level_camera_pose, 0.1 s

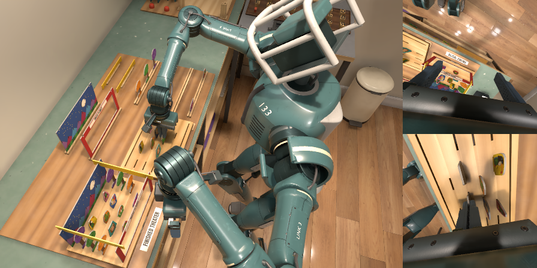R -111 961 685, 0 100 0, -96 0 26, 2. L -32 718 290, 0 100 0, -1 0 -100, 110. Base. Camera 1046, 3 81 58, 100 -4 0
R472740421500600500404500526002 L492680323500600500499500400110 B500500500

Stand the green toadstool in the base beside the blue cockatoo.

R472742421500600500404500526000
